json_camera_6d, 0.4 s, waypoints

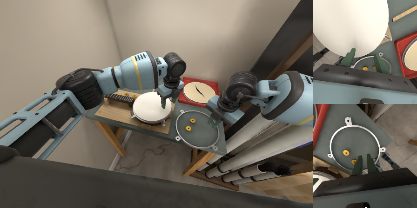R 246 85 476, -1 65 76, 58 62 -53, 13. L 62 -3 553, 0 66 75, 83 -41 37, 55. Base. Camera 502, 0 -66 -75
{"right": {"position": [0.246, 0.085, 0.476], "rotation": [0.817, -0.434, 0.379, 0.577, 0.621, -0.530], "gripper": 0.013}, "left": {"position": [0.062, -0.003, 0.553], "rotation": [-0.554, -0.624, 0.551, 0.833, -0.412, 0.370], "gripper": 0.055}, "base": [0.000, 0.000, 0.000]}

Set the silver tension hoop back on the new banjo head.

{"right": {"position": [0.285, 0.105, 0.460], "rotation": [0.679, -0.553, 0.482, 0.734, 0.515, -0.443], "gripper": 0.013}, "left": {"position": [0.112, 0.006, 0.545], "rotation": [0.327, -0.704, 0.631, 0.945, 0.245, -0.216], "gripper": 0.055}, "base": [0.000, 0.000, 0.000]}
